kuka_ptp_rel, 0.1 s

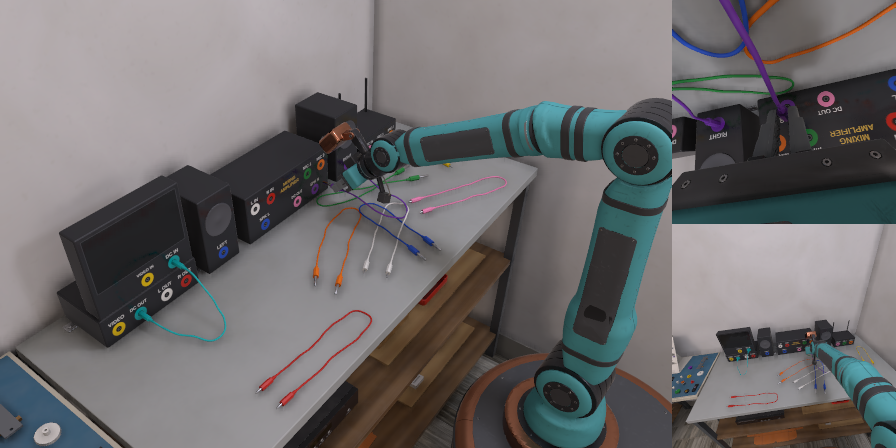R joints 6 -4 121 5 18 -7, 733 -68 72, 71 -5 -70, 7 100 0, 12. Camera -19 1035 955, 45 -66 -60, -83 -56 -2

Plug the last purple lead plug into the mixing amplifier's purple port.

PTP_REL {A1 -0.02, A2 0.21, A3 0.18, A4 0.05, A5 -0.39, A6 -0.04}
GRIP(0.5)
